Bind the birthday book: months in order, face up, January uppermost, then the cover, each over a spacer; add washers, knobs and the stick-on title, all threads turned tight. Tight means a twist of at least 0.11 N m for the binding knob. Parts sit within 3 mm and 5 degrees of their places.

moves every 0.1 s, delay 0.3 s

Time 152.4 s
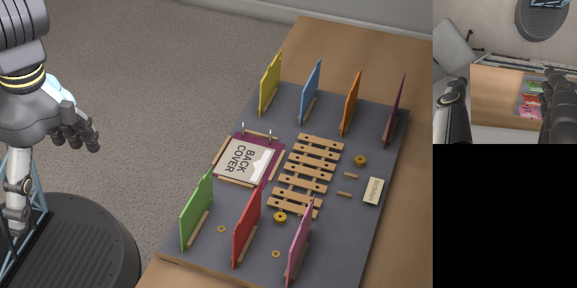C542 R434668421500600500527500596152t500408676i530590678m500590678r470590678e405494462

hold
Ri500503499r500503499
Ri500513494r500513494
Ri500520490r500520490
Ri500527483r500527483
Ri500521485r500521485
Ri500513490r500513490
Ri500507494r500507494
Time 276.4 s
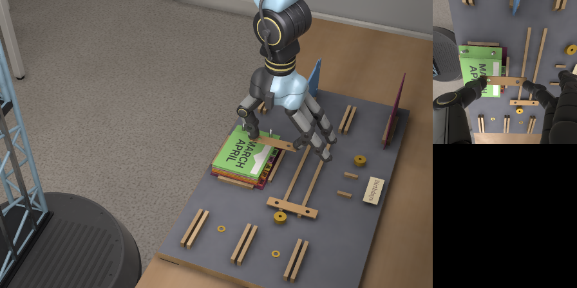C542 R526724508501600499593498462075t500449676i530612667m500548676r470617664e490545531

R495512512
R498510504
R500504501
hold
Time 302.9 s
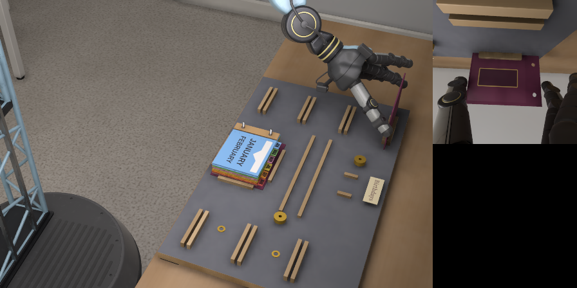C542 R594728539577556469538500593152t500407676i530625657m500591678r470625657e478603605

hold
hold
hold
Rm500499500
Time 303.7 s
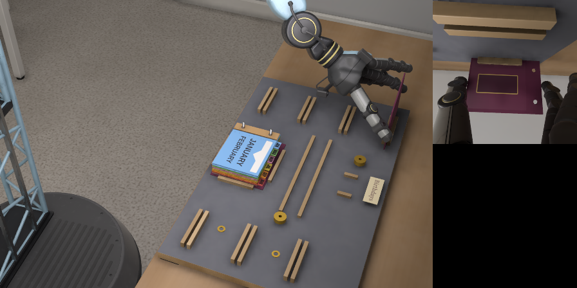C542 R594731539577556469537500593152t500407676i530625657m500590678r470625657e478605604

Rt500502502i500494505m500493503r500495505
Ri500493506m500494503r500493506
R500494499t500506502i500492506m500494502r500492506
R500485499i500492506r500494504
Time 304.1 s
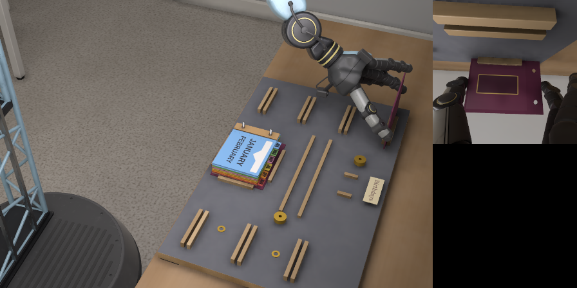C542 R594731539577556469537500593152t500411676i530625657m500587678r470625657e478605604

R499476499i500492506r500493505
R497472499501500501500t500504501i500492505r500492505
R492477497501500504500i500493504m500493502r500492505
R486485494502501508500
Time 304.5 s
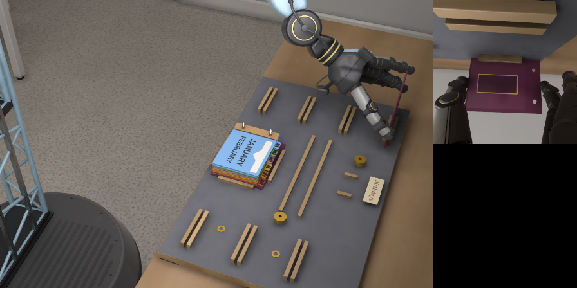C542 R594729539577556469537500593152t500411677i530617663m500586679r470617663e478603605

R477494492503501513500i500498502r500497502
R472496490504501517500
R468498488505502519500
R467498488505502520500
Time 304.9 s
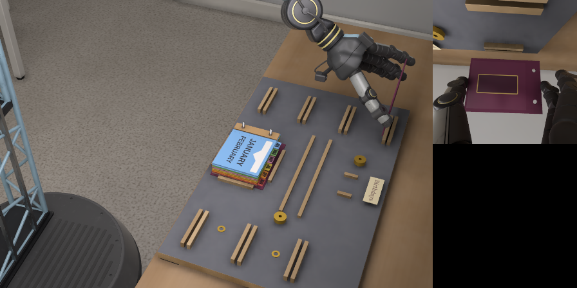C542 R591720538574560470537500593152t500411676i530607670m500586678r470608669e481589603

R466499488505502521500
R466498488505501521500
R465498487505501521500
R466498488506502520500
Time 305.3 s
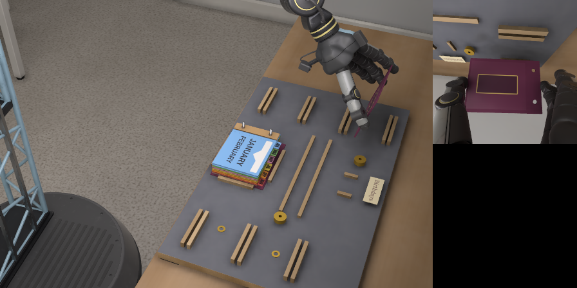C542 R578719534557577472539505592152t500411676i530606671m500585679r470606670e487569590

R466500488506502520500
R466501487507502520500
R466501487508502520500
R466501487509502519500
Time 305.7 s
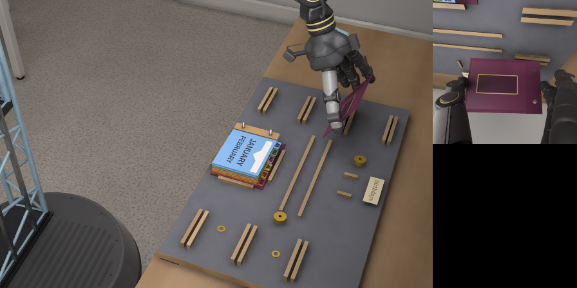C542 R564719530534591476538510592151t500411676i530606671m500586679r470606670e490554570

R466502487509502518500
R466503488510502518500e500504449
R466505488511502518500
R466505488512502518500
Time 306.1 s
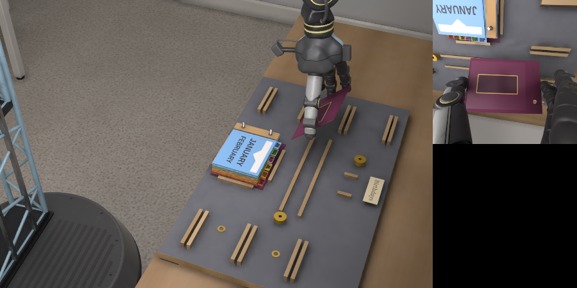C542 R550719525508598484537511592151t500411676i530606671m500586679r470606670e491549549

R465505487512502517500
R466505487512502517500t500505502i500500499m500495502r500499501
R466506488511502517500
R466506488511502517500
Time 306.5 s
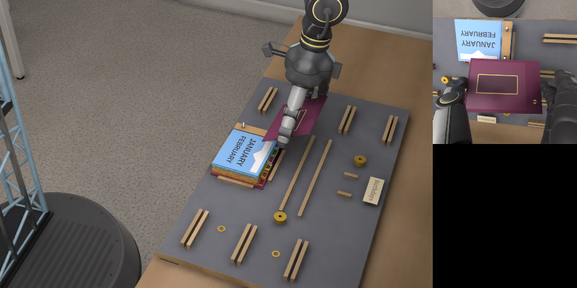C542 R536721521484599498537508593151t500411676i530606671m500586679r470606670e491551529

R468507488510502516500
R472509489509502514500
R480513493507501511500
R488517496504501506500
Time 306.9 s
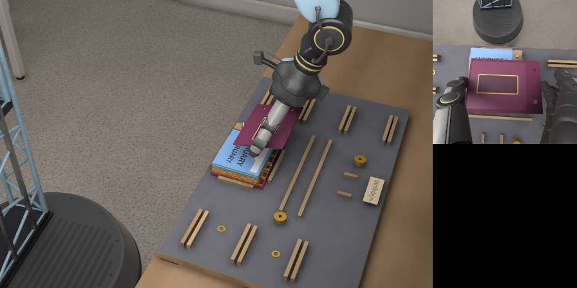C542 R522723516463592512537503593152t500412677i530606670m500587678r470605671e490558514

R495514499502501503500
hold
R500500500500500500500
hold
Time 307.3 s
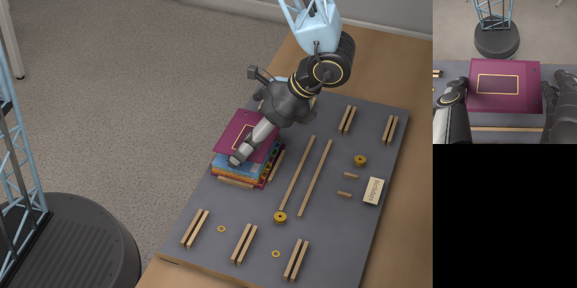C542 R513726513450584521538499592152t500412677i530606670m500587678r470605671e489569505

R500500500
R500501499
R499504498
R498507498500500499500
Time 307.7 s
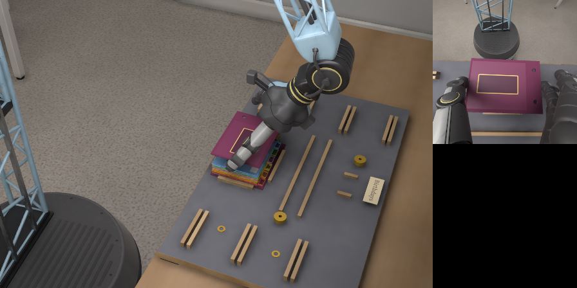C542 R512729513449583522539499592152t500412677i530606670m500587678r470605671e489571505

R499509499
R500508500
R500509500
R500509500t500502501i500500501m500496501
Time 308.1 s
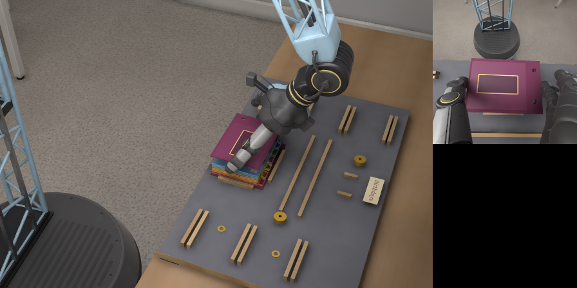C542 R512730513449583522539499592152t500412677i530606670m500587678r470605671e489572505

R499507500t500501500i500500501m500499500
R499504500t500499500i500499500m500501500
R500501500i500499500
Rt500499500m500501500
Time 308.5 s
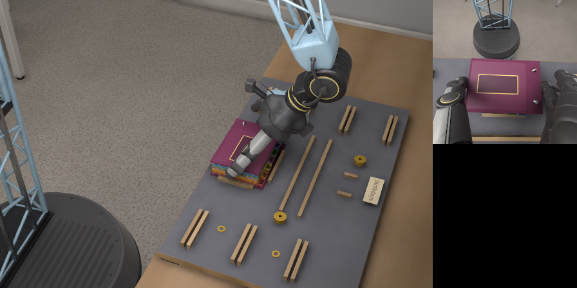C542 R512734512450584522539499592152t500411677i530606670m500587678r470605671e490576504

hold
hold
hold
R503491499
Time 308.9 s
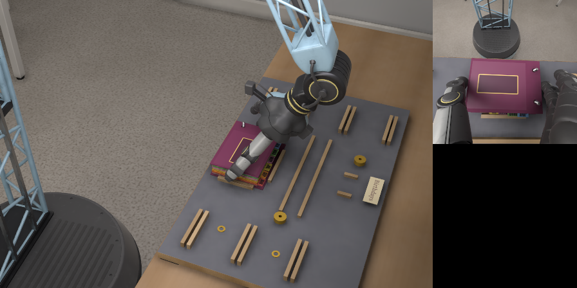C542 R512735512450584522539499592152t500410676i530605671m500589678r470605671e490577504

R506482497500501500500
R508476493499504500500t500499500i500508495m500501500r500507495
R507477490498508501500t500498500i500513492m500502500r500513491
R507482486496513501500i500513491r500515490
R505489484495516502500t500501500i500512490m500497500r500514490
R503494483495518502500t500506500m500493500
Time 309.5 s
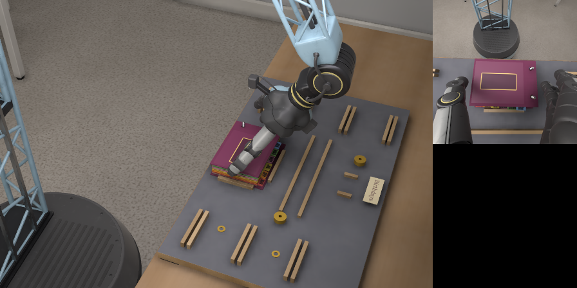C542 R514730511450584523541499591152t500409676i530607670m500589678r470606670e489572504

R502497483495519502500t500509500i500505496m500491500
R501499483495519501500t500510499m500491500e496496491
R501500484495519501500t500509499m500490500
R501500483494519501500t500508499m500490500
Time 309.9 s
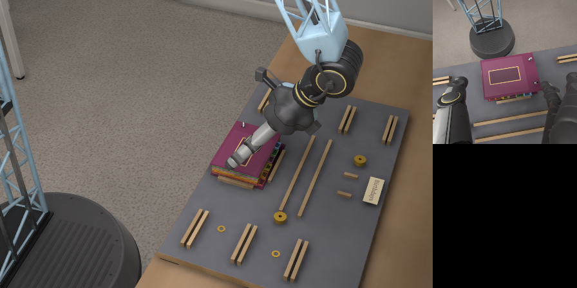C542 R517724505454584527559506581152t500410677i530623658m500586678r470624658e487568500

R501500483494519501500t500507500m500490500
R500500482494519501500t500507500m500489500
R501501483494519501500t500507500m500489500
R501501484494519502500t500507500m500489500
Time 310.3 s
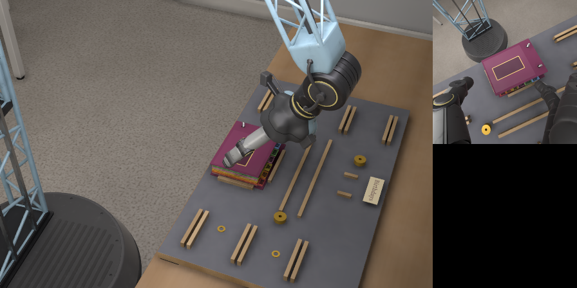C542 R517724499461586533578513561128t500422676i530625657m500573678r470624658e486567496

R501501484494518501500t500508500m500489500
R500501483494518501500t500508500m500489500
R501501483495519501500t500509500m500489498
R501501484495519501500t500509500m500489493
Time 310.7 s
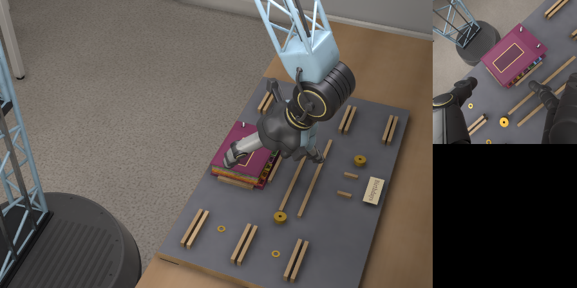C542 R518724492468588535591519537107t500430676i530625657m500560678r470624658e484565493

R501501484494519501500t500509499m500489488
R501501484494519501500t500509499m500489485
R501502484494519501500t500509500m500490489
R501502484494519501500t500510496m500490494
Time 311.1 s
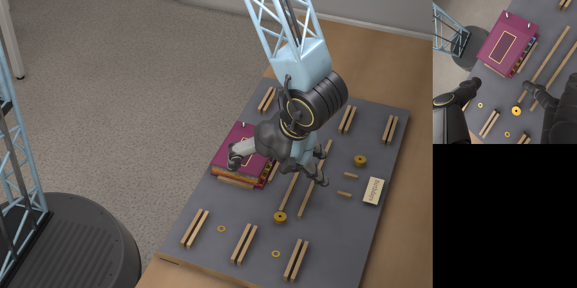C542 R519725485476590536597522510083t500439676i530625657m500545675r470624658e482564490

R501502484494519501500t500511491m500490498e500496502
R501501485495519501500t500511486m500490499
R501501485494519501500t500510486m500495500
R501501484494519501500t500510490m500495500
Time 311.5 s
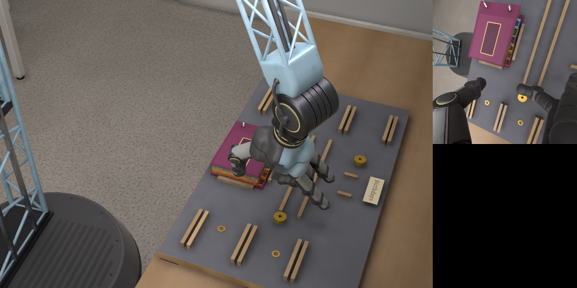C542 R519726478483593533595524481058t500450675i530625657m500531661r470624658e482562489

R502502484494518501500t500508495m500496500
R501502485494518501500t500507499m500497500
R502502485494519501500t500506501
R501502485494519501500t500506501
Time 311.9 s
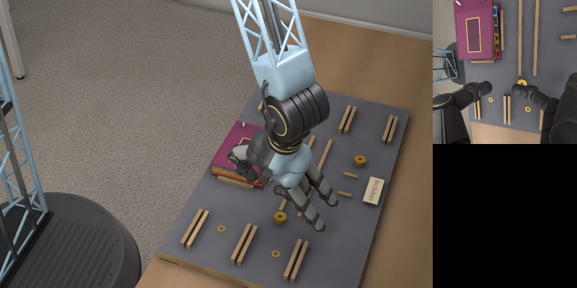C542 R520726472490595529586523455034t500465659i530625657m500523660r470624658e481561489

R501502485495519501500t500506500
R501502485495519501500t500505500
R502501484494519501500t500500499m500499500r500501499
R502501485494519501500t500500499i500497502m500497499r500498501
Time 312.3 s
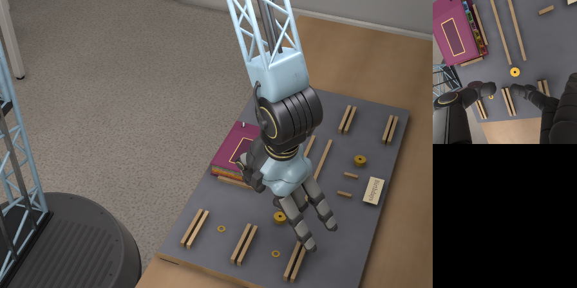C542 R521727465496597524570520432024t500473658i530625657m500520660r470624658e482560490

R502502485494519501500t500502500i500499500m500500501r500501499
R501502484494519501500t500502500i500499500m500498499r500502498
R502502485494519501500t500502500i500502498m500501500r500503497
R502501485494519501500i500502499m500501500r500505496
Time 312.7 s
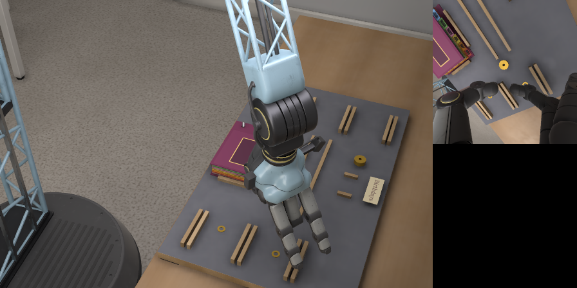C542 R522728459500599517549515414020t500475657i530624658m500519660r470622659e483560492

R502502485494518501500e509509517
R502503485494518502500t500501500e509510519
R502506487495517502500e508513516
R502511489496514501500
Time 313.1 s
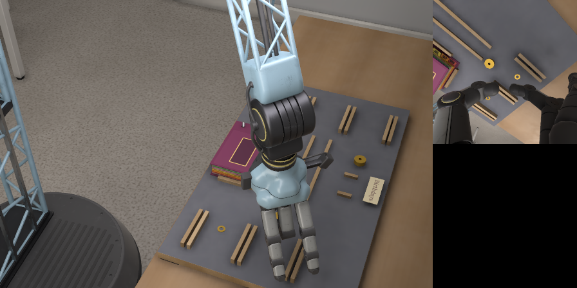C542 R522729453502600509524508403018t500477658i530625657m500519660r470620661e485562496

R501516491496510500500
R500520496
R500519499
R500512499500500500500
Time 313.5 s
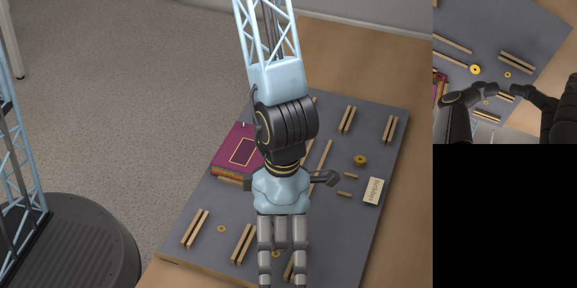C542 R523731447501600502500502400018t500478658i530625657m500519660r470623658e488567502

R500504499
hold
hold
hold
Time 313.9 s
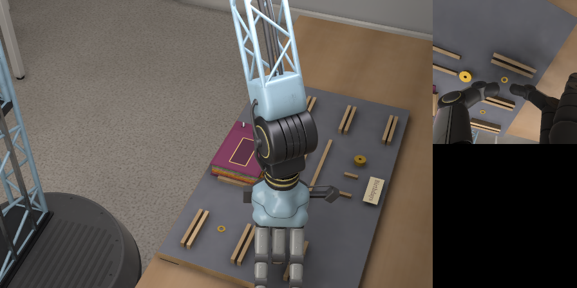C542 R523738446501600500496500400018t500478658i530625657m500519660r470623658e489574502

R500506501499500500500
R500511501499500501500
R499514502
R500513500
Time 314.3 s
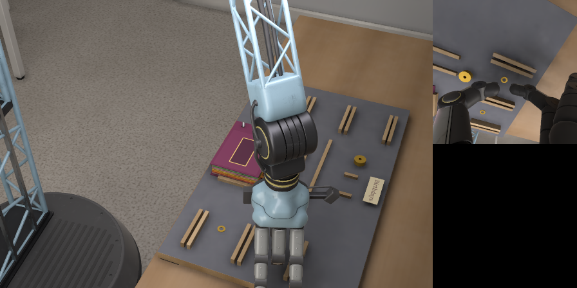C542 R523738446501600500496500400018t500478658i530625657m500519660r470623658e488574502

R500510500
R499508500
hold
hold
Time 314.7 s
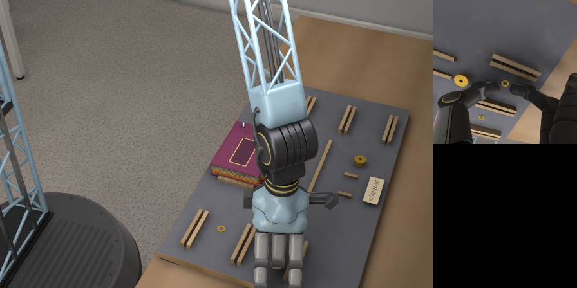C542 R523743446500600499495499400018t500478658i530625657m500519660r470623658e489578502

hold
Rt500503500m500497500r500501499
Rt500505500m500495500
hold
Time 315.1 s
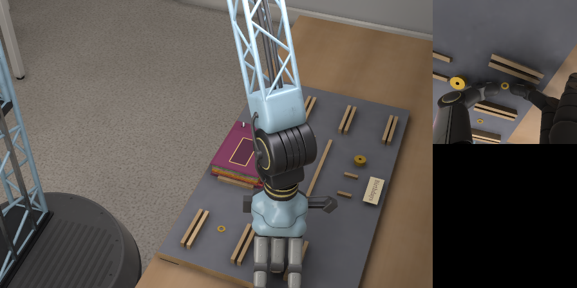C542 R523745446500600499495499400018t500478657i530625657m500519660r470623658e489580502

Rt500504500m500495500
Rt500503500m500495500
Rt500503500m500495500
Rt500499500m500499499
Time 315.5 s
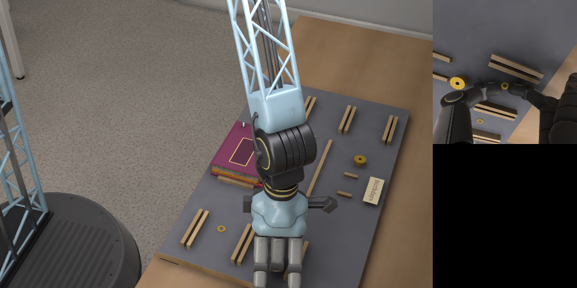C542 R523745446500600499495499400010t500482657i530625657m500515660r470622659e489580502

Rt500500499i500497503m500497498r500499501
Rt500502499i500495504m500496498r500497502
Ri500494505r500496503
Ri500495504
Ri500494505r500494505
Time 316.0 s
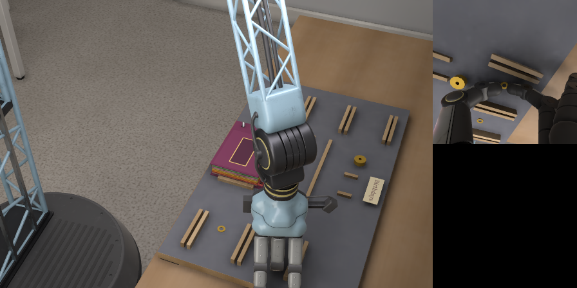C542 R523745446500600499495499400007t500483658i530624658m500513660r470622659e489580502

R500501500
R500500500
R500495500i500500499r500500499
R500489502
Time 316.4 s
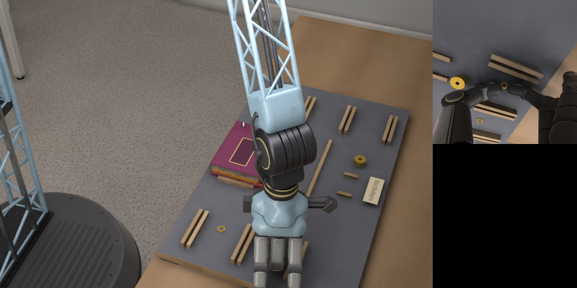C542 R523745446500600499495499400007t500483658i530618663m500513660r470618662e489580502

R499483508500497500500i500500499r500500499
R497481516500493501500i500496502r500497502
R497478526500488501500
R495477534500484500500
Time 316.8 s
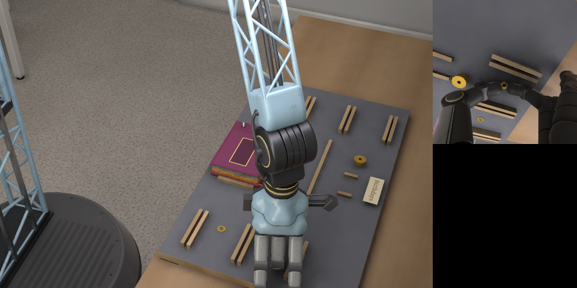C542 R523744446500600499496499400007t500483658i530614666m500513660r470613666e489578502

R494478538500482500500
R493481540500481500500
R494486541501481501500e500475517
R494489540501480501500
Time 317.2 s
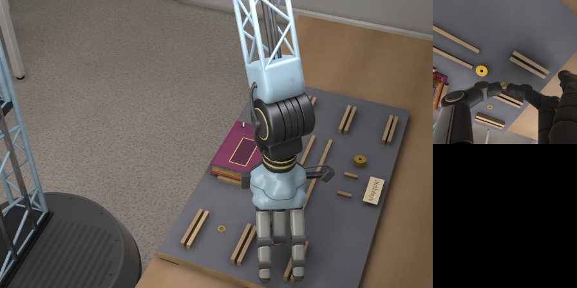C542 R522736454500600499507499400007t500483658i530611667m500513660r470611667e489566506

R494493540501480500500
R494495540501481500500
R493497540501481500500
R494499541500481501500
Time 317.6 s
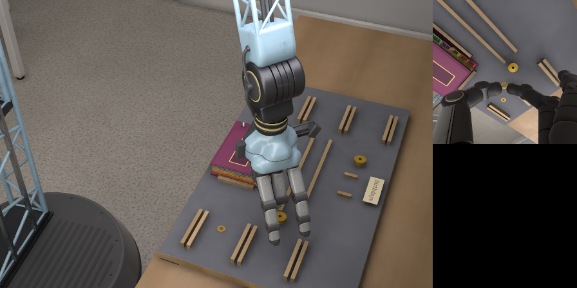C542 R519728472500600499537499407007t500483658i530610667m500513660r470611667e489554512

R494500540500481500500
R494500540500481501500
R493500540501481501500
R494500541501481501500
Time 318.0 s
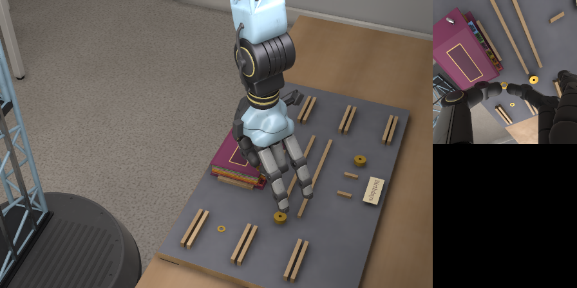C542 R516727488501600499561499421007t500483658i530610667m500513660r470611667e488548516

R494500541501481500500
R494500541500481500500
R493500540500482500500
R493501540500482500500
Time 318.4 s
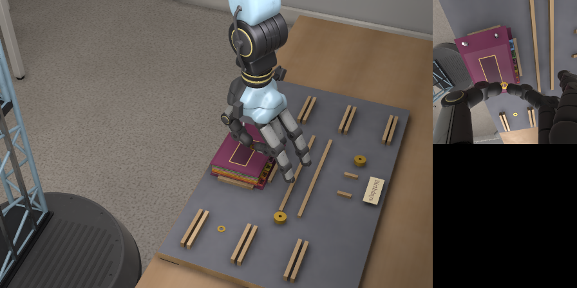C542 R514727502500600500578500438007t500483658i530610667m500513660r470611668e488546522

R494502535500484500500
R495503529500486500500
R497507520500490500500
R498512512500494500500
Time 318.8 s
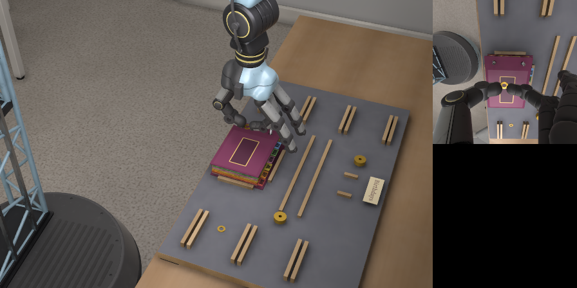C542 R511727519501600500592499460007t500483658i530610667m500513660r470611668e489544530

R499510504
hold
hold
hold
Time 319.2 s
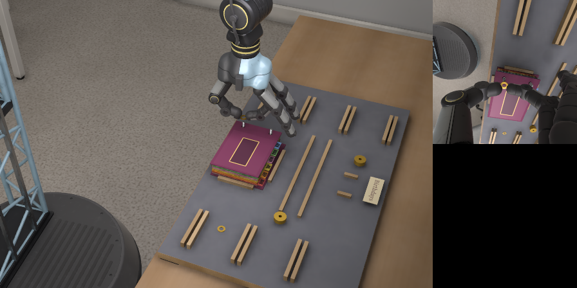C542 R509730530501600499598499478007t500483658i530610667m500513660r470611668e490546536

hold
R501503500
R501506500
R501508500
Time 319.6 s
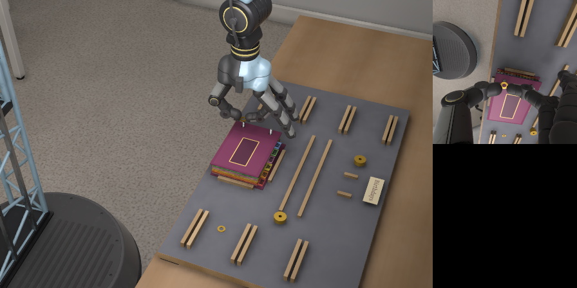C542 R509731530501600499598499478007t500483658i530610667m500513660r470611668e491547536

R500508499
R499507499
R499506500t500502499m500498499
R500504500t500501500m500499500
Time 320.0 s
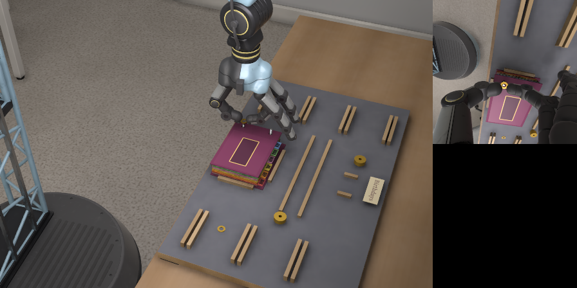C542 R510733530501600499598499478007t500483658i530610667m500513660r470611668e491549535

Rt500499500m500501500
hold
Rt500498500m500502500
Rt500496500i500506496m500505500r500506496
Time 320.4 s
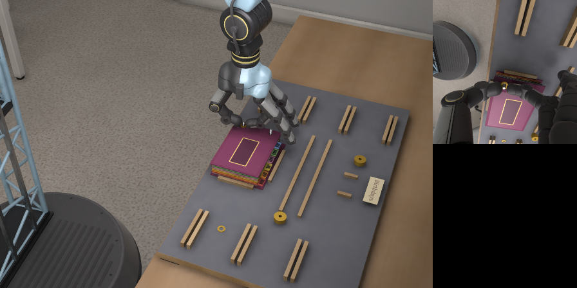C542 R510735530501600500598499478007t500483658i530610667m500513660r470611668e492551535

Rt500497500i500509494r500510493
Ri500509494r500510492
Ri500507495r500507494
Ri500506495r500505496
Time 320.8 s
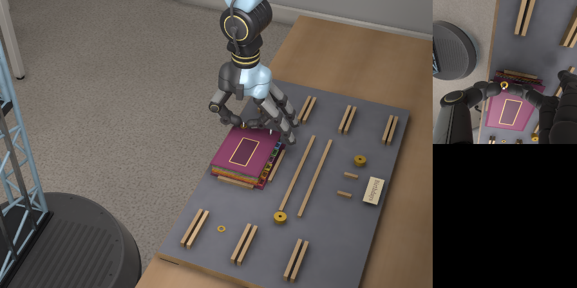C542 R510735530501600499598499478011t500481658i530611666m500515660r470612667e492551535

hold
hold
R500491500t500499500m500501500
R500484499499501500500
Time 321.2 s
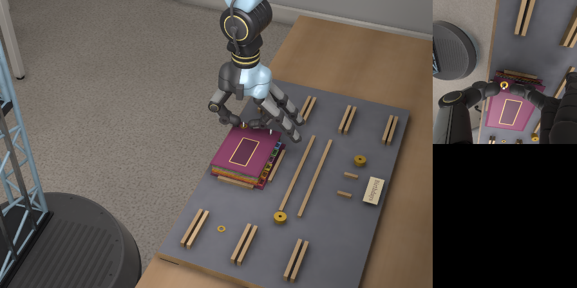C542 R510735530501600499598499478016t500479658i530621660m500518660r470622659e492551535

R499482495499504500500
R497488490500507500500
R497494483501511500500r500500499
R495498477501514500500
